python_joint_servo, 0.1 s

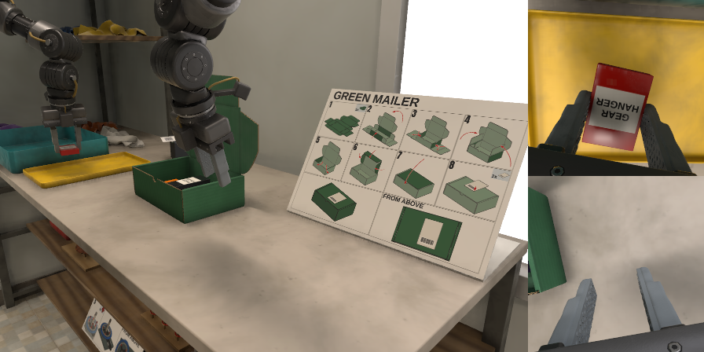R joints 96 43 -115 134 -64 -31 0, 446 -239 141, 35 12 -93, -5 -99 -14, 40. L joints 92 57 -118 116 -73 -17 48, 415 436 83, 4 18 -98, 98 -18 0, 47. Torso joints 802. Base. Camera 22 -817 354, 65 70 -29, 73 -69 0
right.servo_j([1.675, 0.744, -2.000, 2.340, -1.112, -0.537, -0.002])
right.gripper.move(0.040)
left.servo_j([1.614, 1.002, -2.066, 2.026, -1.282, -0.302, 0.836])
left.gripper.move(0.047)
torso.move(0.802)
base.move(0.000, 0.000, 0.000)

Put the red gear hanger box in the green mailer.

right.servo_j([1.679, 0.743, -2.000, 2.344, -1.115, -0.536, 0.004])
left.servo_j([1.634, 0.891, -2.069, 2.071, -1.287, -0.304, 0.822])
left.gripper.move(0.042)
